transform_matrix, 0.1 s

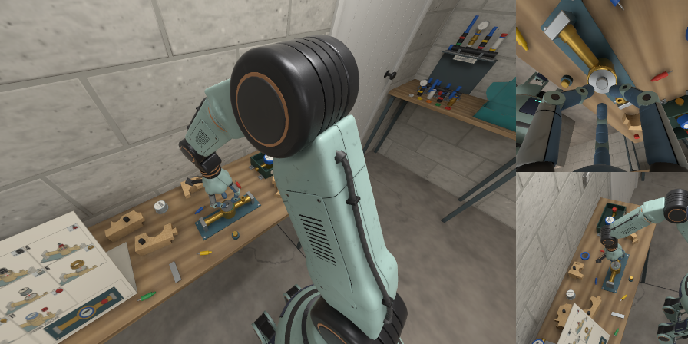R 418 31 102, -9 -14 -99, 41 -91 10, 27, tips 0 -22 147, 18 11 146, -18 11 147. Base. Camera 39 164 655, 56 -40 -73, -58 -81 0
matrix: 0.910 0.405 -0.092 0.418 0.390 -0.909 -0.145 0.031 -0.143 0.096 -0.985 0.102; gripper: 0.027; thumb: 0.000 -0.022 0.147; index: 0.018 0.011 0.146; middle: -0.018 0.011 0.147
base: 0.000 0.000 0.000

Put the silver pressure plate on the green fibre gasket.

matrix: 0.904 0.409 -0.127 0.426 0.382 -0.904 -0.194 0.042 -0.194 0.126 -0.973 0.102; thumb: 0.000 -0.021 0.146; index: 0.019 0.011 0.146; middle: -0.019 0.011 0.147
